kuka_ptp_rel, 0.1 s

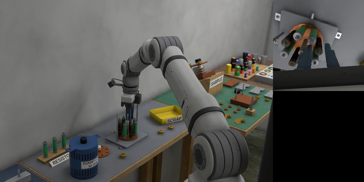R joints 45 62 60 0 58 -55, 561 -494 881, -1 0 -100, 18 -98 0, 25. Torso joints 541. Camera -109 852 1603, 40 -84 -37, -90 -44 4

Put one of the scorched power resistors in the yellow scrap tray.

PTP_REL {A1 0.22, A2 -0.07, A3 0.30, A4 0.53, A5 -0.35, A6 -0.51}
GRIP(8.5)
